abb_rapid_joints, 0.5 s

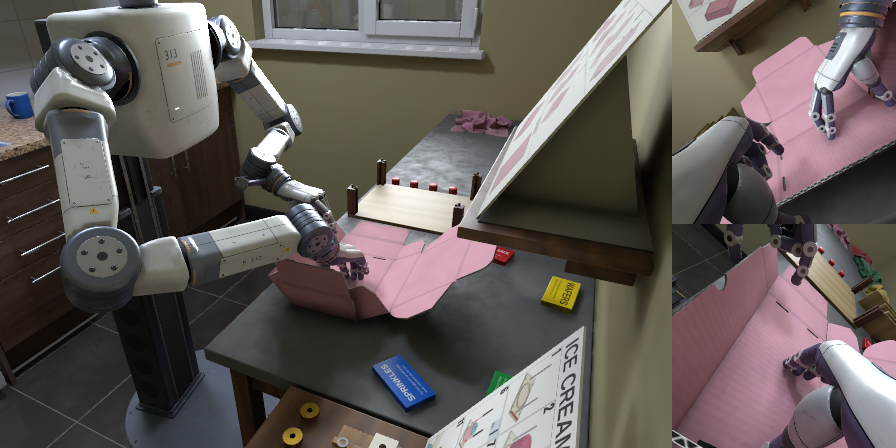R joints 38 41 -64 101 69 -50 -37, 460 -83 15, 8 1 -100, 16 99 3, 96, tips 15 -10 124, 21 102 125, 4 101 125, -12 103 122, -28 101 104. L joints 14 41 -76 129 -38 -69 85, 372 56 59, 42 -19 -89, -89 11 -44, 47, tips 15 -4 123, 15 -89 124, 6 -44 75, -10 -40 66, -21 -39 60. Torso joints 754. Base. Camera 713 -860 602, -27 84 -47, 95 30 -2
T_ROB_R: MoveAbsJ [37.5,41.0,-64.3,101.0,69.3,-50.0,-36.7], vmax, fine, tool0;
T_ROB_R: g_MoveTo 96.0;
T_ROB_R: Set_thumb [14.6,-9.9,123.7];
T_ROB_R: Set_index [21.2,102.1,125.5];
T_ROB_R: Set_middle [4.2,101.4,125.1];
T_ROB_R: Set_ring [-12.4,103.0,121.7];
T_ROB_R: Set_little [-27.6,101.5,103.8];
T_ROB_L: MoveAbsJ [13.5,41.1,-76.3,129.3,-38.4,-68.6,85.2], vmax, fine, tool0;
T_ROB_L: g_MoveTo 47.1;
T_ROB_L: Set_thumb [14.8,-4.2,123.5];
T_ROB_L: Set_index [14.9,-88.9,124.4];
T_ROB_L: Set_middle [6.0,-43.7,74.6];
T_ROB_L: Set_ring [-9.6,-39.8,65.7];
T_ROB_L: Set_little [-21.5,-39.0,59.8];
Set_torso [753.8];
Set_base [0.0,0.0,0.0];

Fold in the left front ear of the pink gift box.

T_ROB_R: MoveAbsJ [37.4,40.2,-64.9,99.3,69.3,-50.4,-37.2], vmax, fine, tool0;
T_ROB_R: g_MoveTo 93.5;
T_ROB_R: Set_thumb [15.8,-6.0,124.7];
T_ROB_R: Set_index [20.7,102.3,125.3];
T_ROB_R: Set_middle [3.2,104.4,126.1];
T_ROB_R: Set_ring [-12.5,103.0,121.6];
T_ROB_R: Set_little [-27.5,101.5,104.2];
T_ROB_L: MoveAbsJ [13.9,41.1,-76.0,128.9,-37.6,-68.2,85.1], vmax, fine, tool0;
T_ROB_L: Set_thumb [14.9,-4.2,123.5];
T_ROB_L: Set_middle [6.0,-43.8,74.8];
T_ROB_L: Set_ring [-9.6,-39.8,65.5];
T_ROB_L: Set_little [-21.1,-39.7,59.9];
Set_torso [753.0];
Set_base [0.0,-0.1,0.0];
